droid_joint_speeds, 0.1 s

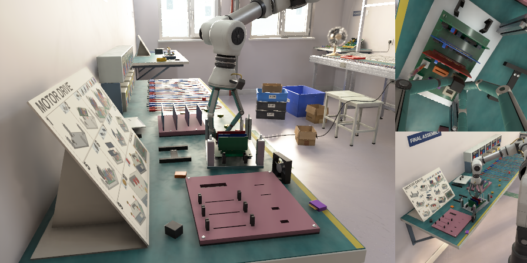R joints 87 76 -108 97 -98 64 -141, 470 -424 50, 11 -2 -99, 96 -27 11, 11, tips 0 -23 198, 3 5 198, -3 5 198. Torso joints 422. Base. Camera 762 423 361, -25 -91 -32, -96 27 -1

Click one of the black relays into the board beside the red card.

[-0.01, -0.01, 0.00, -0.02, 0.01, -0.01, -0.02, 0.67, 0.000, 0.000, 0.000, 0.000, 0.000, 0.000, 0.000, 0.000, 0.000, 0.000, 0.000, 0.000, 0.00]
